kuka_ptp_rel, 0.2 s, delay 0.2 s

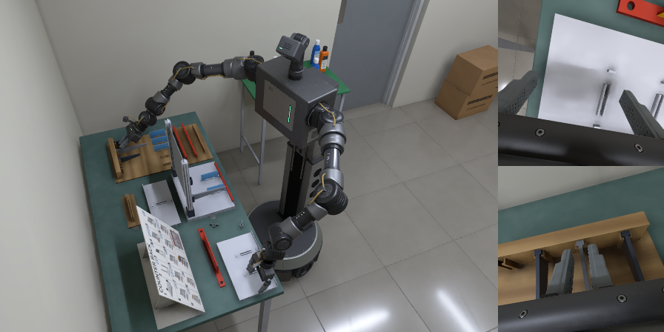R joints 73 52 -115 60 -7 -16 -65, 710 -586 935, 75 -20 -63, -26 -97 0, 20. L joints 86 50 -124 73 -37 8 -75, 599 458 907, 25 -15 -96, -26 -96 8, 110. Torso joints 861. Base. Camera 1158 1082 2428, -44 -55 -72, -80 60 3

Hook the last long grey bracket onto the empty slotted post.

R: PTP_REL {A1 -2.61, A2 -1.91, A3 0.30, A4 -3.78, A5 1.80, A6 1.33, A7 0.27}
L: PTP_REL {A1 0.08, A2 0.17, A3 0.01, A4 0.30, A5 0.00, A6 -0.17, A7 0.02}
